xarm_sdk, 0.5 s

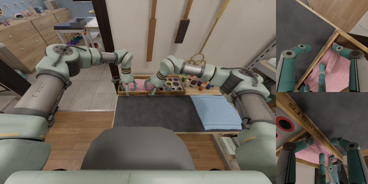R 552 -87 51, 13 31 -94, -45 86 23, 52, tips 0 -34 146, 29 17 147, -29 16 147. L 548 71 42, -18 0 -98, 46 89 -9, 67, tips 0 41 147, 36 -21 147, -36 -21 147. Base. Head 0 49. Camera 105 -1 540, 66 0 -75, 0 -100 0
right.set_servo_cartesian([551.5, -87.3, 51.5, 166.5, 14.8, -155.8])
right.set_gripper_position(309)
right.move_thumb(0.0, -33.9, 146.2)
right.move_index(29.3, 16.7, 146.5)
right.move_middle(-29.5, 16.5, 146.7)
left.set_servo_cartesian([547.7, 71.1, 41.7, -174.8, -9.3, 151.9])
left.set_gripper_position(400)
left.move_thumb(0.0, 41.2, 147.3)
left.move_index(35.7, -20.9, 146.6)
left.move_middle(-35.9, -21.0, 146.8)
base.move(0.0, 0.0, 0.0)
head.move(0.0, 48.6)

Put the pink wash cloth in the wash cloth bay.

right.set_servo_cartesian([551.0, -87.1, 78.6, 166.5, 14.7, -155.8])
right.set_gripper_position(310)
right.move_thumb(0.0, -33.4, 146.7)
right.move_index(28.8, 17.0, 146.7)
right.move_middle(-30.2, 17.0, 146.7)
left.set_servo_cartesian([548.4, 71.0, 71.0, -174.7, -9.3, 151.8])
left.set_gripper_position(403)
left.move_thumb(0.0, 41.3, 146.3)
left.move_index(35.9, -21.2, 146.7)
left.move_middle(-35.6, -20.9, 146.8)
base.move(-0.1, 0.0, 0.0)
